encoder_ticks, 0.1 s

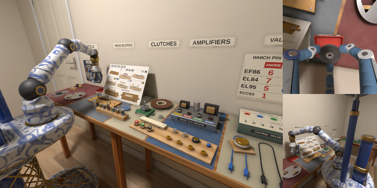R joints -16 48 9 61 -7 72 -48, 611 211 897, 0 -1 -100, 30 95 -1, 46, tips 0 -31 146, 27 15 146, -27 15 146. Torso joints 458. Base. Camera -153 -837 1220, 75 55 -35, 58 -82 -4
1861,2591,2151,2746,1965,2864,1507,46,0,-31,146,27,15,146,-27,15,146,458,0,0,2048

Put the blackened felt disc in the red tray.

1851,2659,2145,2671,1961,2865,1518,31,0,-19,141,12,6,140,-10,6,140,458,0,0,2048
